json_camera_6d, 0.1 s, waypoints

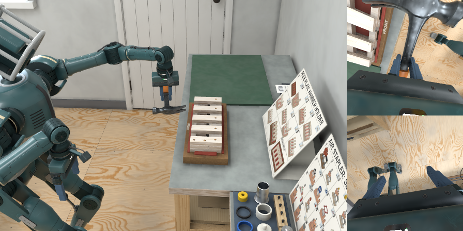R -333 217 1216, 3 82 56, -12 56 -82, 110. L -32 -78 1657, 3 80 60, -100 6 -2, 22. Base. Camera 1899, -3 -82 -56
{"right": {"position": [-0.333, 0.217, 1.216], "rotation": [0.992, 0.045, -0.118, -0.123, 0.564, -0.817], "gripper": 0.110}, "left": {"position": [-0.032, -0.078, 1.657], "rotation": [0.052, 0.601, -0.797, -0.998, 0.057, -0.023], "gripper": 0.022}, "base": [0.000, 0.000, 0.000]}

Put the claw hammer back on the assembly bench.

{"right": {"position": [-0.332, 0.218, 1.216], "rotation": [0.992, 0.047, -0.117, -0.122, 0.564, -0.817], "gripper": 0.110}, "left": {"position": [-0.031, -0.079, 1.656], "rotation": [0.055, 0.598, -0.800, -0.998, 0.062, -0.022], "gripper": 0.000}, "base": [0.068, 0.004, -0.032]}
